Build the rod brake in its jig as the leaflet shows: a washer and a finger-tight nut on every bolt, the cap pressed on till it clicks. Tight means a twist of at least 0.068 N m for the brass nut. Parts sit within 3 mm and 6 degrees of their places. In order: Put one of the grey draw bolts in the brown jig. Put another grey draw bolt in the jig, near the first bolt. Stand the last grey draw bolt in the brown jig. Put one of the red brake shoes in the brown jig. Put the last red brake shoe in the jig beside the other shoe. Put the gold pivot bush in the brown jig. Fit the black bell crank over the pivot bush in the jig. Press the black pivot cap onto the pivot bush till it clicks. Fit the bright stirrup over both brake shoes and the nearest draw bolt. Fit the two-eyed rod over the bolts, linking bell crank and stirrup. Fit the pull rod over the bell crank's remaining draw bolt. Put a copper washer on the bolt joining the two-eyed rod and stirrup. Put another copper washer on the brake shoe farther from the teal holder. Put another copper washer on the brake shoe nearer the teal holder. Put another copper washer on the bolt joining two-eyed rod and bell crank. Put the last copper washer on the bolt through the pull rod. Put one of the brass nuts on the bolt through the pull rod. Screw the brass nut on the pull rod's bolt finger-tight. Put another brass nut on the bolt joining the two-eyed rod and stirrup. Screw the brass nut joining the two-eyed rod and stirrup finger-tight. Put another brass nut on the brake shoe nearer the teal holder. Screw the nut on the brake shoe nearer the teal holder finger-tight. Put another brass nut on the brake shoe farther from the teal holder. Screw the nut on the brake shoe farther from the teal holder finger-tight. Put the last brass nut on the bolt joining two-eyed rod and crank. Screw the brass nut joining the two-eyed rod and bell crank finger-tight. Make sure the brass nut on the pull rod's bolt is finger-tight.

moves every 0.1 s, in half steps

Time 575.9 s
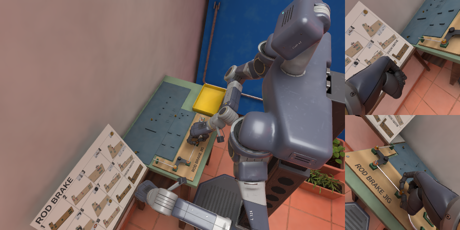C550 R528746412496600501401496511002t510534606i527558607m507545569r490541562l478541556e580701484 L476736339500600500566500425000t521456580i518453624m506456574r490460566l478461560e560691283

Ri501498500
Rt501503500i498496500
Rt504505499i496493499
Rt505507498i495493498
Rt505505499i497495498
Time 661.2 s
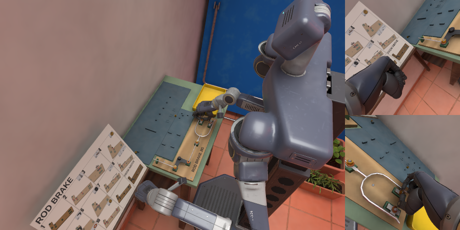C550 R537746449497600502405496530005t516533605i520561608m506544570r490542562l479541557e631701403 L476735339500600500566500425000t521456580i518453624m506456574r490460566l478461560e560691283

Rt502498501i498502500l500500502
Rt501498501i499502500r500500502l500500501
Rr500500501l500499501
hold
hold
Rl501499501
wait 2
R501500502500492500500
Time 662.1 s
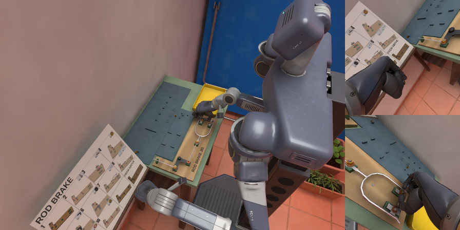C550 R537746449497600502405496530008t517530606i518563608m506543574r490540566l479539560e631701403 L476736339500600500566500425000t521456580i518453624m506456574r490460566l478461560e560691283

R501500502500480500500
R503502501499466498500
R503502501499454498500
R500500500500448500500
R500498500499446498500
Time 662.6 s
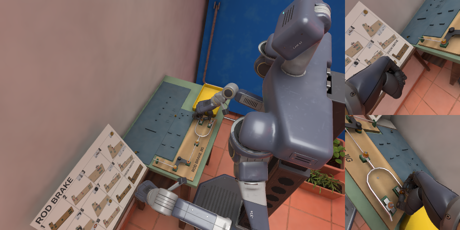C550 R537747449497600501400497496008t517530606i518563608m506543574r490540567l479539560e630706414 L476735339500600500566500425000t521456580i518453624m506456574r490460566l478461560e560691283

R500498500499444498500
R501500502499444498500
R501500502499444498500
R500500500499444498500
R500500500499446498500
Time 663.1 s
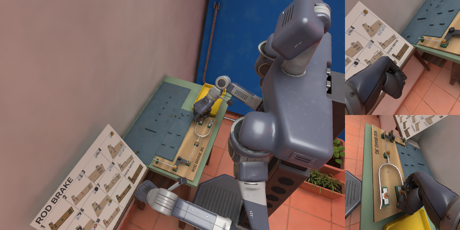C550 R537747449499600500416499446008t517530606i518563608m506543574r490540567l479539560e618715425 L476735339500600500566500425000t521456580i518453624m506456574r490460566l478461560e560691283

R501500502500446500500
R501500502502448499500
R500500500501452497500
R502500499501458497500
R502500499500468500500
